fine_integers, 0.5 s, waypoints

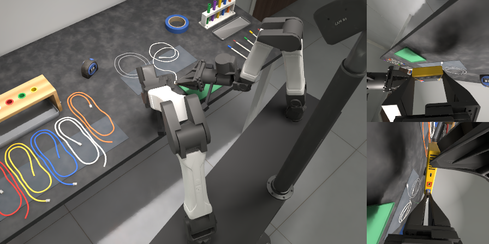R 461 -108 125, 92 31 -25, 19 22 96, 5. L 449 -17 113, 30 -69 -66, 73 61 -31, 65. Camera -68 637 1126, 33 -49 -81, -79 -61 6
46070,-10770,12500,10448,17135,11983,550,44888,-1694,11325,8751,22620,-7852,6477

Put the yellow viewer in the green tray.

46071,-10779,12496,10448,17135,11983,2115,44962,-1637,11288,8704,22644,-7767,5460
